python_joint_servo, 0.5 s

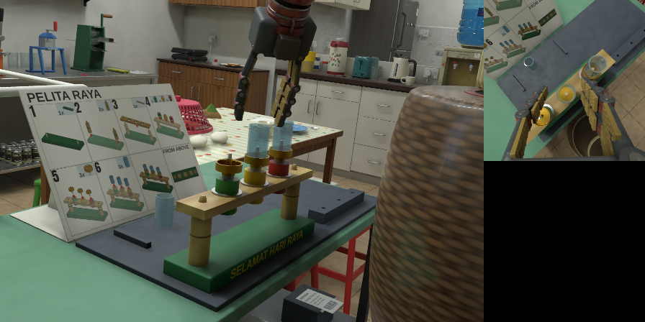R joints -10 -4 48 119 -99 18 -40, 465 -10 280, 38 -24 -89, -56 -83 -1, 60. Torso joints 423. Camera -76 680 410, 62 -75 -25, -75 -65 9
arm.servo_j([-0.169, -0.077, 0.839, 2.073, -1.729, 0.312, -0.699])
arm.gripper.move(0.060)
torso.move(0.423)

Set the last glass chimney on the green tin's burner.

arm.servo_j([-0.189, 0.074, 0.766, 1.951, -1.693, 0.331, -0.767])
